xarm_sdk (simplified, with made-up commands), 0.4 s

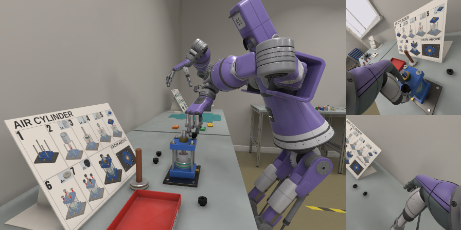R 496 -80 339, 0 0 -100, 100 0 0, 96, tips 15 -12 123, 21 106 124, 4 106 125, -13 107 122. L 442 258 164, 1 -1 -100, -64 -77 0, 16, tips 15 -25 124, 15 -69 125, 6 -43 74, -10 -40 66. Base. Camera 505 1025 350, 2 -99 -16, -100 -2 0
right.set_servo_cartesian([495.9, -80.5, 338.7, 180.0, 0.0, 90.0])
right.set_gripper_position(850)
right.move_thumb(14.9, -12.0, 123.1)
right.move_index(21.1, 105.6, 124.2)
right.move_middle(3.9, 106.3, 125.3)
right.move_ring(-12.6, 106.7, 121.6)
left.set_servo_cartesian([442.2, 257.7, 164.4, 179.9, -0.7, -40.1])
left.set_gripper_position(142)
left.move_thumb(15.0, -25.1, 124.1)
left.move_index(14.9, -68.9, 125.5)
left.move_middle(6.3, -43.4, 74.1)
left.move_ring(-9.8, -39.8, 65.8)
base.move(0.0, 0.0, 0.0)

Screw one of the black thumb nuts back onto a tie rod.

right.set_servo_cartesian([496.0, -80.5, 339.2, 180.0, 0.0, 90.0])
left.set_servo_cartesian([441.7, 257.7, 160.3, 180.0, -0.1, -9.2])
left.move_thumb(15.5, -25.4, 124.1)
left.move_index(15.2, -68.5, 125.5)
left.move_middle(6.1, -43.8, 73.5)
left.move_ring(-9.8, -39.8, 65.4)
base.move(-0.1, 0.1, 0.0)
